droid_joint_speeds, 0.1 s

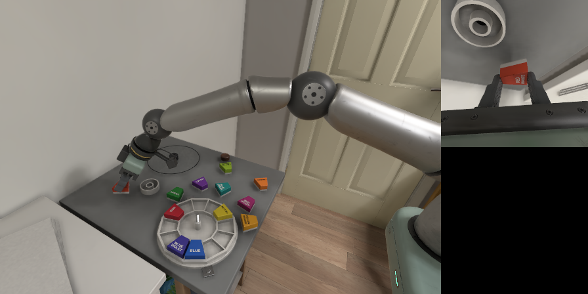R joints -3 67 23 48 -12 35 -18, 836 216 878, 47 30 -83, -53 85 0, 39. Torso joints 495. Base. Camera 353 525 1302, 40 -76 -51, -88 -48 3

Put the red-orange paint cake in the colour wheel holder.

[-0.99, -0.56, -1.54, 0.87, 0.00, -0.42, 2.39, 0.67, -0.001, 0.000, 0.000, 0.00]
